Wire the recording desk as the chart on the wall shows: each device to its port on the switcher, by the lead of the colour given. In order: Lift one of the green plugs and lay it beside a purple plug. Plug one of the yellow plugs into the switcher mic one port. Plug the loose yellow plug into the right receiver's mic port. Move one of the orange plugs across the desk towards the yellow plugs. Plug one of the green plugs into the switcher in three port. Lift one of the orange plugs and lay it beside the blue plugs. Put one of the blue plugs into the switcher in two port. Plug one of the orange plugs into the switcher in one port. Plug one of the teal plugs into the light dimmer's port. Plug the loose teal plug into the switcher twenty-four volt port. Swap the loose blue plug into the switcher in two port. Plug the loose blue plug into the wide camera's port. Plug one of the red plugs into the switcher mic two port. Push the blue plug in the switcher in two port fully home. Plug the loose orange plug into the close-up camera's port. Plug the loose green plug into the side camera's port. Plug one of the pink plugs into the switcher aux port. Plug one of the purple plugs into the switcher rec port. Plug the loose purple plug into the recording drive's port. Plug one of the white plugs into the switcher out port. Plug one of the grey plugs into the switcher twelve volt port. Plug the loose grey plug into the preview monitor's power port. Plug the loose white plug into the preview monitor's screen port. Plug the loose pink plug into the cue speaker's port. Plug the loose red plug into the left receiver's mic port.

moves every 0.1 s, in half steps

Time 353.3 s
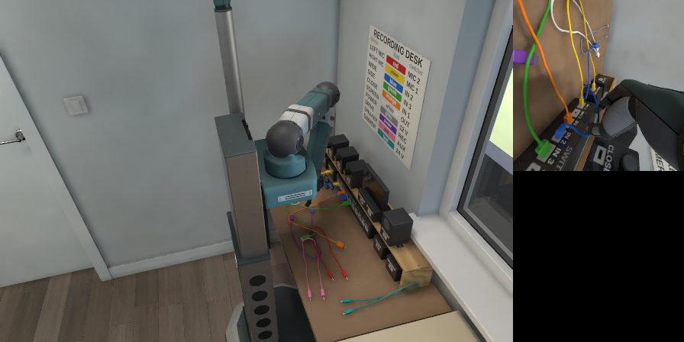C537 R557779582578558524470501595014t515527625i515567626m506544575e548668579

hold
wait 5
Rt500500499
hold
hold
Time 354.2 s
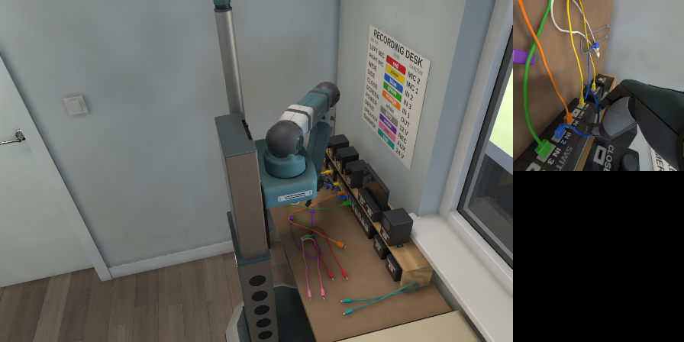C537 R557779582578558524470501595013t515527624i515567626m506544575e548668579

hold
hold
hold
hold
hold
hold
Rt499500501
hold
hold
Rt499500500
hold
hold
hold
hold
hold
hold
hold
Rt499500499
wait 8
Rt499500501
hold
hold
